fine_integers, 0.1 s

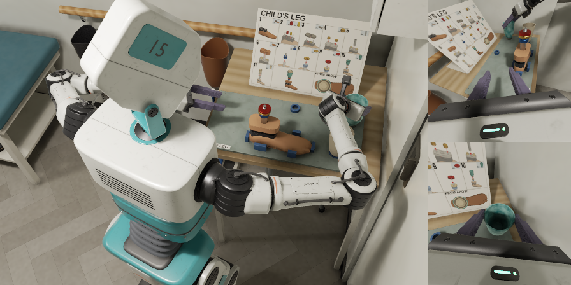R 685 -360 123, 77 -13 -63, -16 -99 0, 85. L 463 55 150, 56 -66 -50, -77 -64 0, 54. Base. Camera -400 -527 1285, 49 35 -80, 51 -86 -7
68494,-35958,12266,27654,-2224,13141,8463,46272,5490,15023,21794,-10140,12584,5365,0,0,0

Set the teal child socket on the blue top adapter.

68319,-35744,13967,27695,-2105,13161,7883,46269,5487,15026,21792,-10140,12584,5365,0,0,3
